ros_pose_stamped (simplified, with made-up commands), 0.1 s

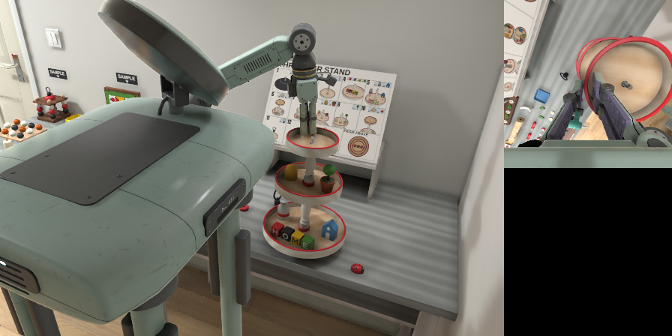R 604 -124 358, 7 -11 -99, -87 -49 0, 16. Base. Camera -427 -422 816, 79 36 -49, 42 -91 1
pose: {position: {x: 0.6037, y: -0.1239, z: 0.3581}, orientation: {x: 0.862, y: -0.503, z: 0.058, w: 0.031}}
gripper: {position: 0.0157}
base: {forward: 0.0000, left: 0.0000, turn_left: 0.000}

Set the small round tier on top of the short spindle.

pose: {position: {x: 0.6040, y: -0.1239, z: 0.3578}, orientation: {x: 0.862, y: -0.503, z: 0.058, w: 0.032}}
gripper: {position: 0.0218}
